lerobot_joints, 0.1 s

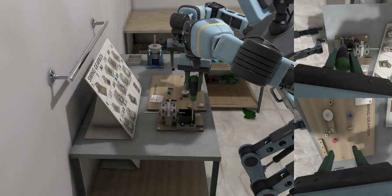R joints 135 56 -91 113 -81 95 -29, 482 -269 126, 0 0 -100, 100 -6 0, 52. L joints 156 28 -103 106 117 -85 147, 458 93 195, -1 1 -100, 95 -30 -1, 33. Torso joints 288. Base. Camera 596 1053 721, 3 -86 -51, -100 -2 -3
{"right_j1.pos": 135.1, "right_j2.pos": 55.7, "right_j3.pos": -90.7, "right_j4.pos": 112.7, "right_j5.pos": -81.3, "right_j6.pos": 95.2, "right_j7.pos": -29.3, "right_grip.pos": 47, "left_j1.pos": 155.7, "left_j2.pos": 27.7, "left_j3.pos": -102.9, "left_j4.pos": 106.5, "left_j5.pos": 117.2, "left_j6.pos": -85.3, "left_j7.pos": 147.0, "left_grip.pos": 30, "t1.pos": 288.1, "forward.pos": 0.0, "left.pos": 0.0, "turn_left.pos": 0.0}

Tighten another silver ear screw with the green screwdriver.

{"right_j1.pos": 135.1, "right_j2.pos": 55.6, "right_j3.pos": -90.7, "right_j4.pos": 112.6, "right_j5.pos": -81.3, "right_j6.pos": 95.2, "right_j7.pos": -29.3, "right_grip.pos": 47, "left_j1.pos": 155.4, "left_j2.pos": 27.8, "left_j3.pos": -103.1, "left_j4.pos": 106.7, "left_j5.pos": 116.9, "left_j6.pos": -85.1, "left_j7.pos": 147.0, "left_grip.pos": 0, "t1.pos": 288.1, "forward.pos": -0.2, "left.pos": 0.0, "turn_left.pos": 0.0}
